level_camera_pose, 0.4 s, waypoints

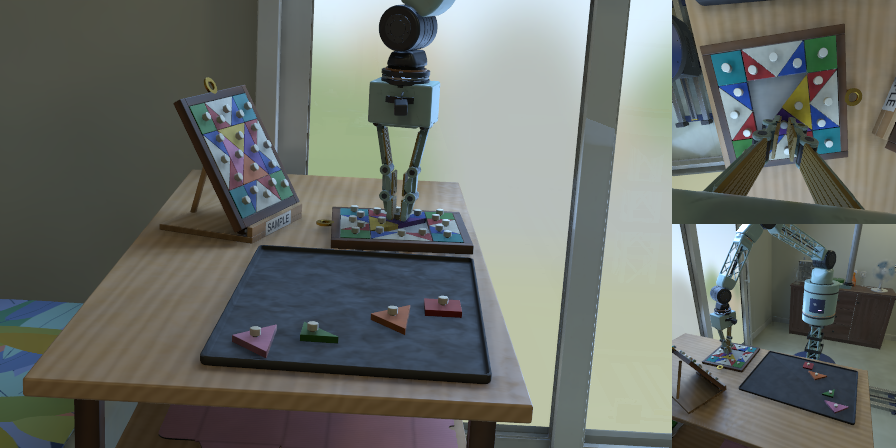R 140 490 2071, 0 100 0, -96 0 28, 13. Camera 1293, 1 25 97, 100 -4 0
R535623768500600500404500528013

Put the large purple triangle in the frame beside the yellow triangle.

R535623768500600500404500528025
